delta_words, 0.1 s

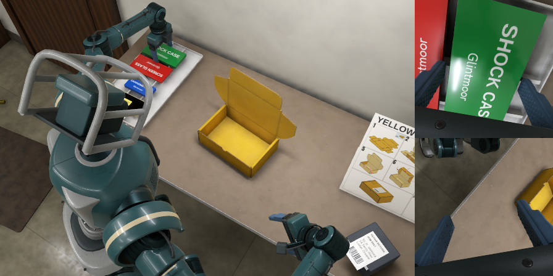R 153 1122 408, -42 80 42, -36 -57 73, 80. L -237 1330 1280, 0 100 0, 53 0 85, 92. Base. Camera 1366, -3 84 54, 100 4 0

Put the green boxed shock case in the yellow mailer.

R away 1 tipaway 0 L down 4 cw 1 close 40 B500500500
